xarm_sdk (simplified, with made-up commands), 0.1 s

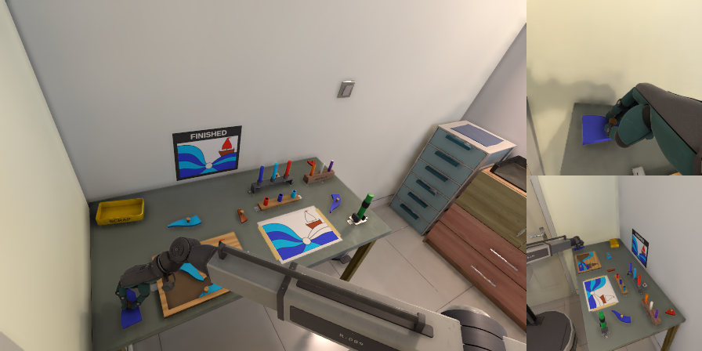R 372 674 61, -32 25 -91, 21 96 19, 6, tips 15 36 122, 24 57 122, 6 58 123, -8 29 69, -17 31 61. Base. Camera -16 466 851, 75 -22 -62, -18 -97 14
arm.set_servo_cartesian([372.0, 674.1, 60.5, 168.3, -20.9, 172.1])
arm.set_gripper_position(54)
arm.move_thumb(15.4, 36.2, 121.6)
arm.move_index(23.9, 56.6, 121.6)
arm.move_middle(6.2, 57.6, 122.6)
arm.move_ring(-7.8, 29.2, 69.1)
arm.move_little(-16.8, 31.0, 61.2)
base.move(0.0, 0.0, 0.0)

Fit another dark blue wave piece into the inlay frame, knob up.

arm.set_servo_cartesian([372.1, 673.8, 65.9, 168.2, -20.9, 172.1])
arm.set_gripper_position(0)
arm.move_thumb(15.5, 40.2, 120.7)
arm.move_index(23.2, 55.4, 120.8)
arm.move_middle(6.0, 55.3, 121.4)
arm.move_ring(-8.2, 28.8, 68.4)
arm.move_little(-16.1, 31.1, 61.9)
base.move(0.1, 0.0, 0.0)
